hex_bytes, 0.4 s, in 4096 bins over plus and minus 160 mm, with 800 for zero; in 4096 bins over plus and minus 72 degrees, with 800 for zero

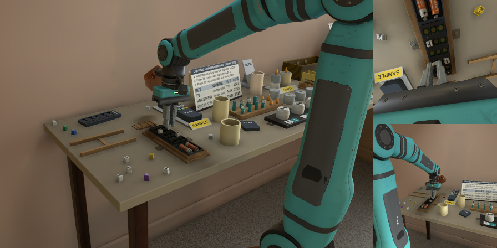R -43 419 987, -6 100 -5, -79 -8 -61, 11. Camera 470, 1 39 92, 100 -3 0

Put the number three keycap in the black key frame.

8007F882A800800800ECA
